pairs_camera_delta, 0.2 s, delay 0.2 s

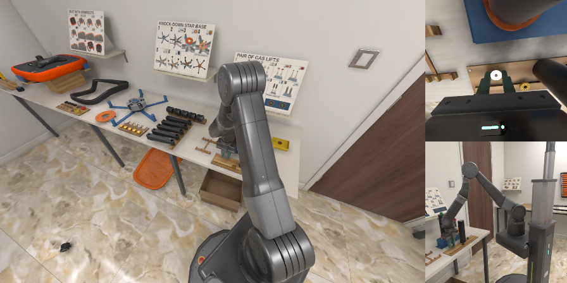R 79 89 909, 0 70 72, 91 30 -29, 25. Base. Camera 744, 0 -70 -72

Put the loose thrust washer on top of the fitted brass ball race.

position x=+5 y=-63 z=-64 grip=-5
